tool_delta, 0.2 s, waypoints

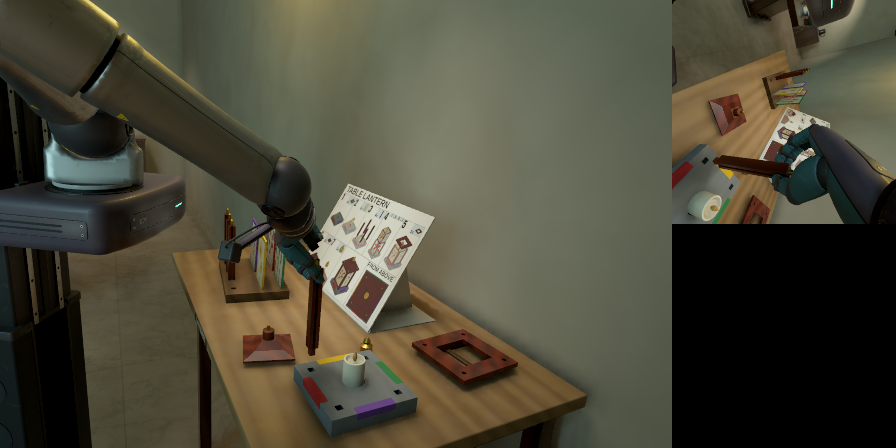R -19 279 718, 53 80 29, -48 -1 88, 13, tips 15 32 124, 23 61 125, 7 59 125, -10 43 56, -22 41 51. Base. Camera 1294, 2 26 97, 100 -7 0

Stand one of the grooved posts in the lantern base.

R511493512503500503487t501514496i499494498m499492497r500499500l500500500 B500500500
